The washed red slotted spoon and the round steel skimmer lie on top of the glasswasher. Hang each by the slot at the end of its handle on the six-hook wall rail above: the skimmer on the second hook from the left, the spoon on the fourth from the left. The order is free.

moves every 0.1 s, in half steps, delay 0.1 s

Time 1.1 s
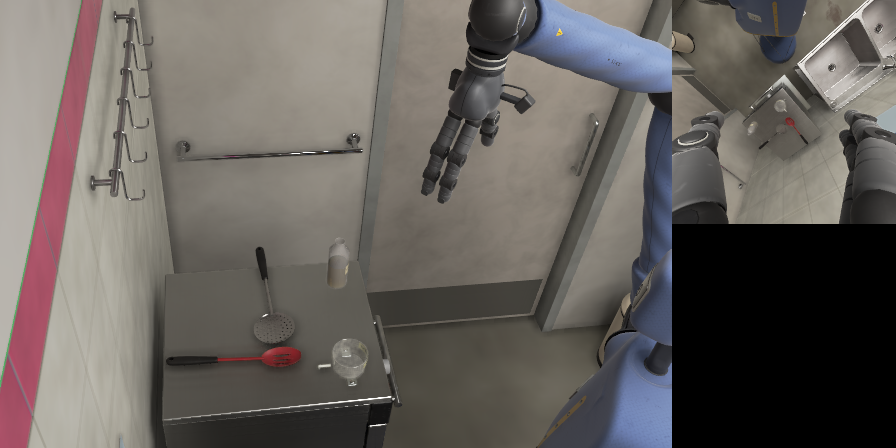C542 R566683490500600499442500419152t500408677i515590678m485590678e670667535

R501498494
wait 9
R501494494
R501482494e498486501
R501468494e500468503
R501456494e498458504
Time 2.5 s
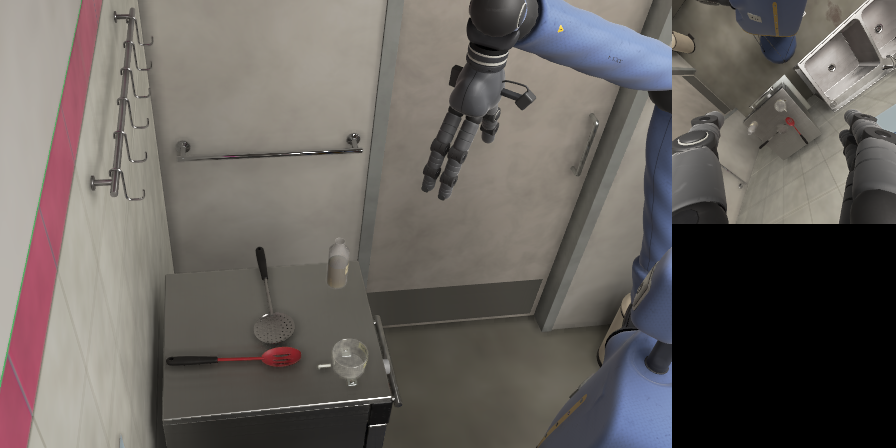C542 R566680490500600499442500419152t500408677i515590678m485590678e670666535

R501448494e494460505
R501450494e494462505
R501456494e495462504
R501460494e498462504
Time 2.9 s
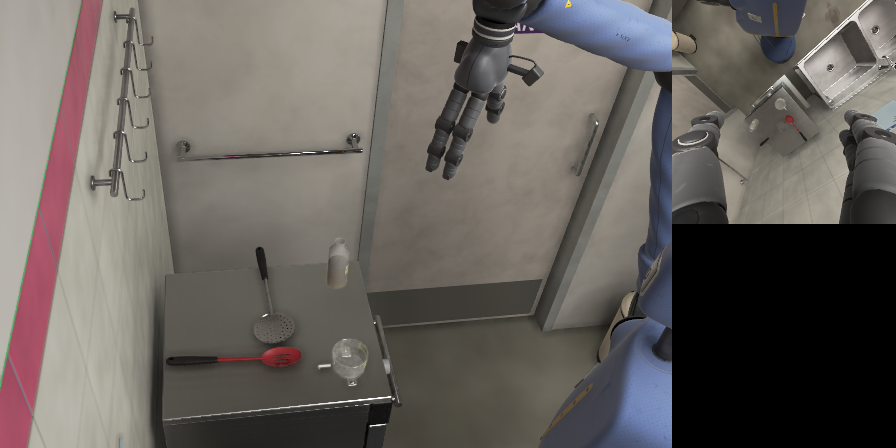C542 R566670490500600499442500419152t500408677i515590678m485590678e670657536

R501458494e498460504
R501456494e497460502
R501460494e500460503
R501460494e500460503
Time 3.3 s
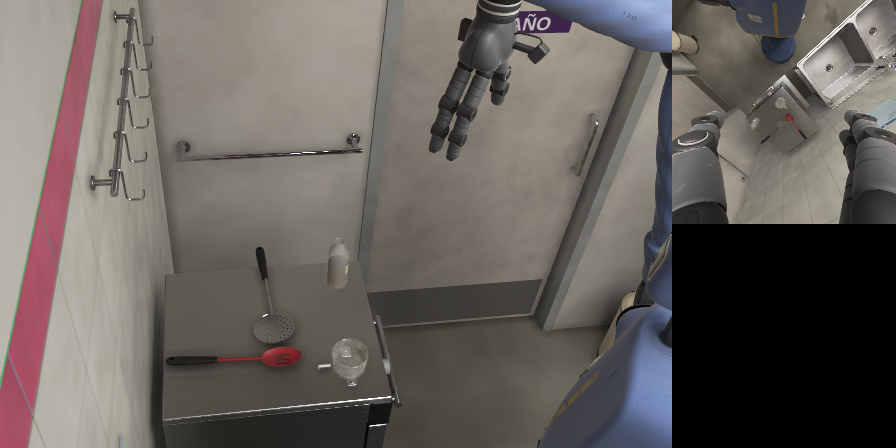C542 R566660490500600499442500419152t500408677i515590678m485590678e669648536

R501464494e501458502
R501478494e504468502
hold
hold
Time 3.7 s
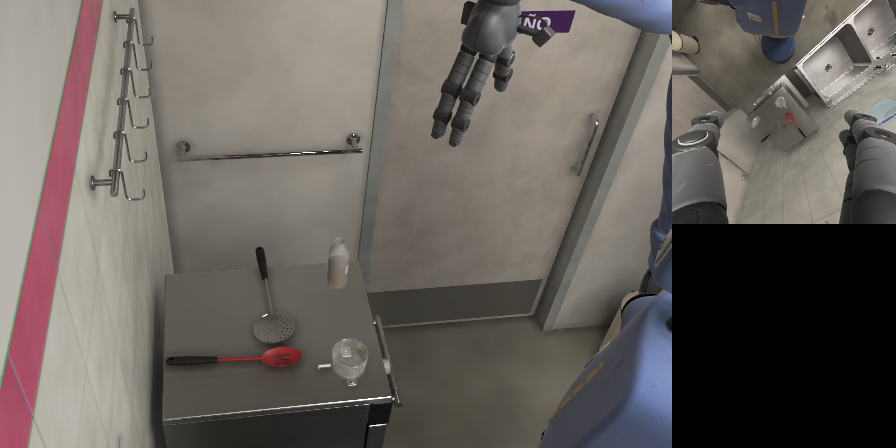C542 R566655490500600499442500419152t500408677i515590678m485590678e670639535

hold
hold
hold
R501500494499502498500t500506500i500494500m500494500
R501504494493504498500t500512500i500488500m500488500e485510529
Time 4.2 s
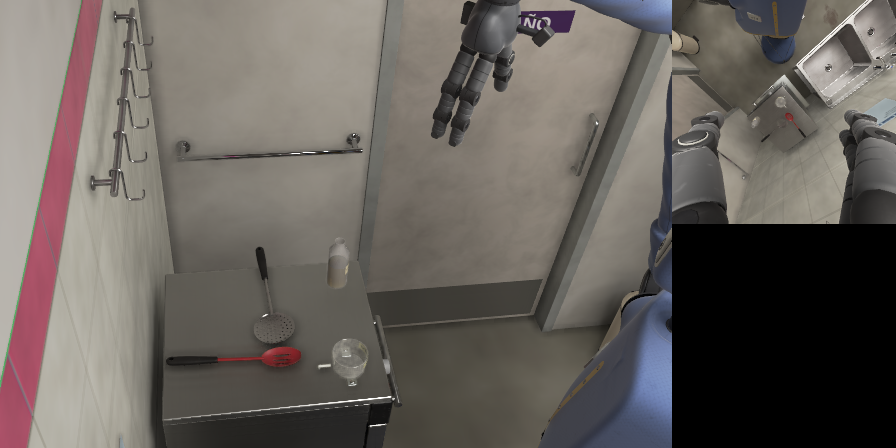C542 R566655490500600499442500419152t500408677i515590678m485590678e670639535

R496514495484508495500t500511500i500489500m500489500e473522560
R492526499473512490500t500509499i500490499m500490499e467534585
R490534500462518486500t500507499i500490499m500490499
R490540500457520483500t500506500i500489500m500489500
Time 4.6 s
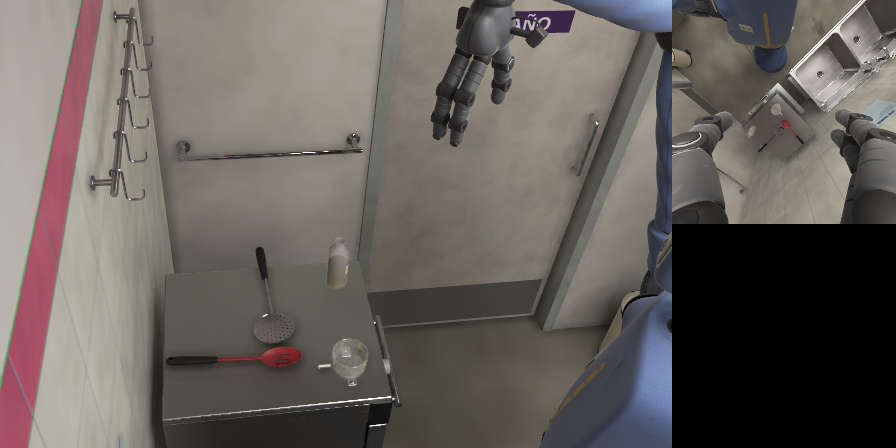C542 R565658489504599488437493423132t500421677i515576678m485576678e666643546

R492546496454522482500t500506500i500488500m500488500
R491548492454524482500t500507500i500488500m500488500
R490550490456524481500t500508500i500488500m500488500
R488554491456524481500t500508500i500488500m500488500
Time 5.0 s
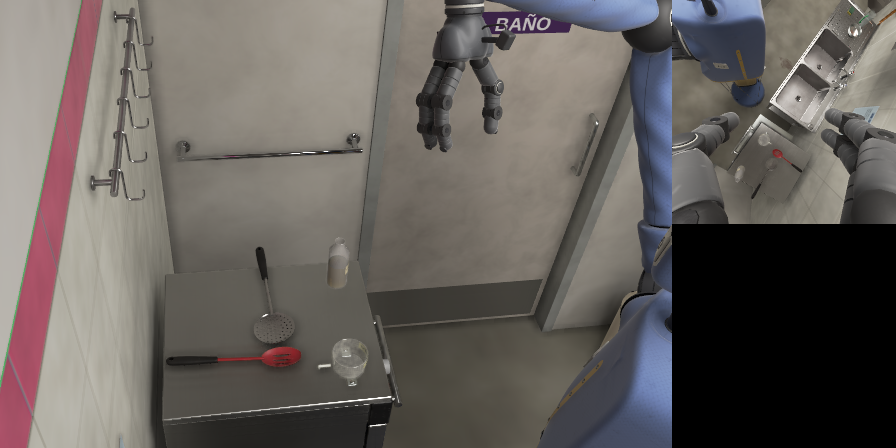C542 R563668489512588455423479439109t500430677i515562678m485562678e663654569

R484560492456524478500t500509500i500488499m500488499
R481566494458524477500t500509500i500488494m500488494
R478572497458524477500t500509500i500488488m500488488
R476578495458526477500t500509500i500487484m500487484e500590596
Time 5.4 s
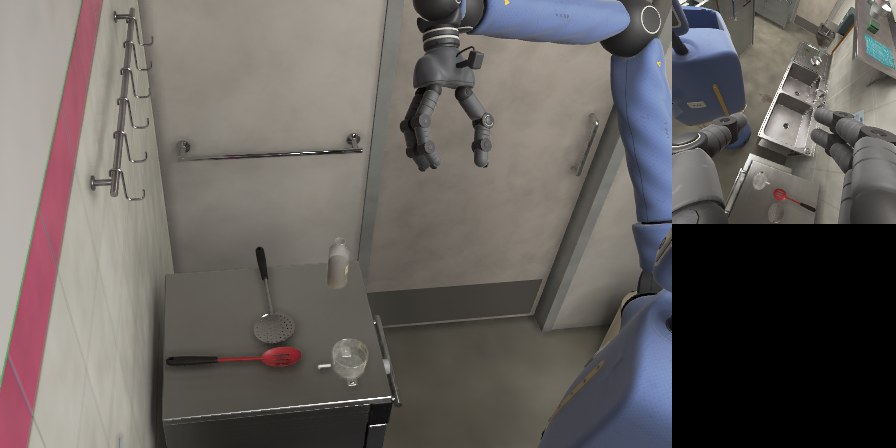C542 R560681488514567427411477462083t500441677i515546676m485546676e661669589

R474586495459528476500t500510498i500489488m500489488e499592588
R471596495462528473500t500512491i500496494m500496494e501586577
R465604497466530475500t500512486i500498498m500498498e501576564
R459610496470530477500t500512485i500497500m500497500e503568553
